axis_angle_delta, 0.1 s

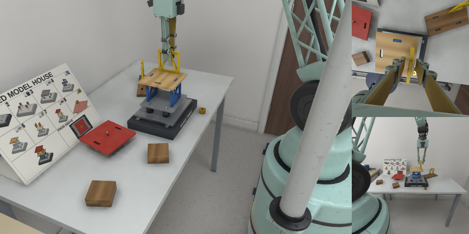R 715 -88 291, 0 0 -100, 40 -92 0, 34. Base. Camera -131 674 722, 60 -57 -55, -69 -73 1

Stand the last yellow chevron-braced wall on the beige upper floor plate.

position: 0.0 0.0 0.6
base: 0.0 0.0 0.0
